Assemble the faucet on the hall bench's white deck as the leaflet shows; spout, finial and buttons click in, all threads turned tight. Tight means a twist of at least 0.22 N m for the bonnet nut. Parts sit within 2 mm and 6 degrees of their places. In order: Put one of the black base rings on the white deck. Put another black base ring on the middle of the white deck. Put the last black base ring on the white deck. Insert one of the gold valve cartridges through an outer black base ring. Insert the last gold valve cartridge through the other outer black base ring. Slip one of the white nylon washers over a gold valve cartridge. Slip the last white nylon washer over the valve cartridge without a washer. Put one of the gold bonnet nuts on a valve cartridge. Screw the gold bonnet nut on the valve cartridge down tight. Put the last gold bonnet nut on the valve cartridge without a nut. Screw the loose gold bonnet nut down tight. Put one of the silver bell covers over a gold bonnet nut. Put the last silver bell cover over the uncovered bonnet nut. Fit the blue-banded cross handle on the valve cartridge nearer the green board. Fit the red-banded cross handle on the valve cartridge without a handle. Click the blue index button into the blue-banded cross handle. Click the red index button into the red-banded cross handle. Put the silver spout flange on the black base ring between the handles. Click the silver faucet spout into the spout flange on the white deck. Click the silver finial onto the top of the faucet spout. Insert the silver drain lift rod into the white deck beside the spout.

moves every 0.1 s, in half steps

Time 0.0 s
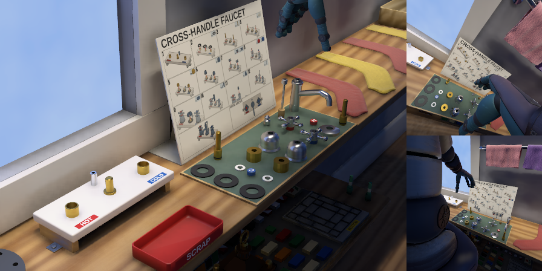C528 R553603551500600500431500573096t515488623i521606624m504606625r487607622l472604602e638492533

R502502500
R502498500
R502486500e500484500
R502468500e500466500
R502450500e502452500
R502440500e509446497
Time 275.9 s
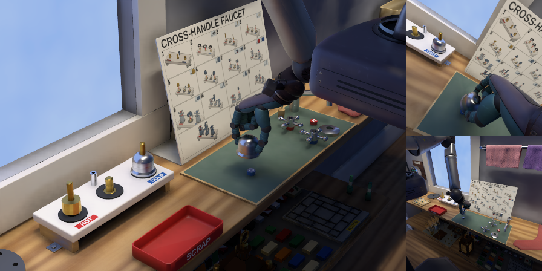C528 R527663548491599489423500564026t515518624i515573625m507545562r490542556l478541551e514535528

R394476429500490502500
R396476429500490500500
R394476429500490500500
R394476429500490500500e477454413
R394476429500490500500
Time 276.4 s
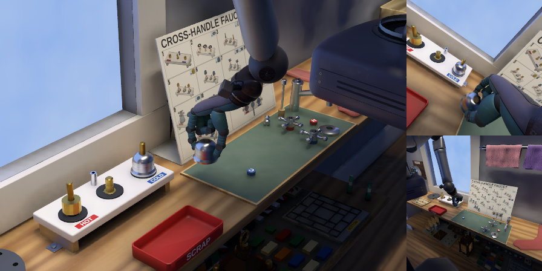C528 R501657531492599489418500557026t515518624i515573625m507545562r489543556l478542551e507524510

R396476429500490500500
R396476429500488500500
R396476429500488500500
R394476429500490502500
R393474431500490502500e499476429
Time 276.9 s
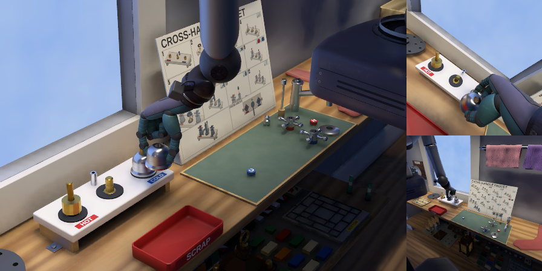C528 R477652516493599488413500550026t515518624i515573625m507545562r489543556l478542551e505516494

R396476429500490500500e500482435
R395474431502490500500e500486437
R398476429500490500500e500490447
R401478434500490502500
R408480439500490500500
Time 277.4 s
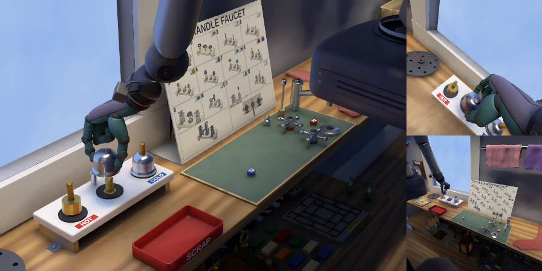C528 R453647500494599487410500543026t515518624i515573625m507545562r489543556l478542551e505513481

R423488449500492500500
R438498458500492500500
R462518472
R478534484
R493542495
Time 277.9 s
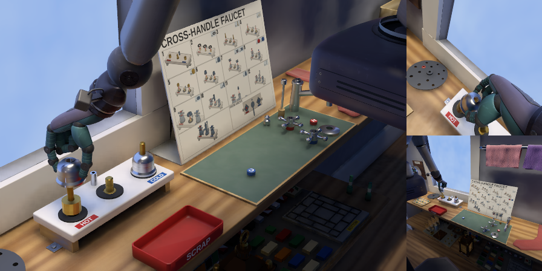C528 R440648492495599487408500538026t515518624i515573625m507545562r489543556l478542551e503517476

R500540500
R502528500
R502516500
R502508500
hold
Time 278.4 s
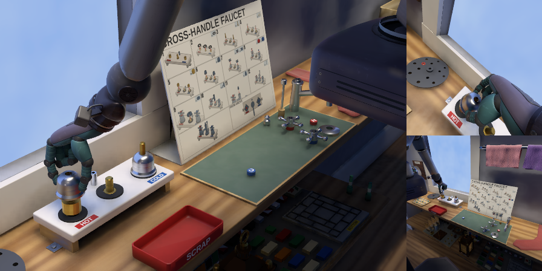C528 R440654491495599487408500538026t515518624i515573625m507545562r489543556l478542551e501523476

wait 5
R504498503
hold
hold
R502500500
hold
hold
R500504498
